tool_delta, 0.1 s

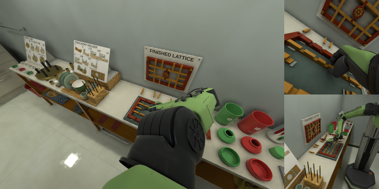R 118 728 485, 5 99 15, 43 -16 89, 7, tips 16 36 123, 23 58 125, 7 58 125, -10 37 63. Base. Head -65 48. Camera 756, 0 74 67, 100 0 0

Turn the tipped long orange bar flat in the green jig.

R500500500500500500493t501511496i499494497m500493497r500500500 B500500500 E501500
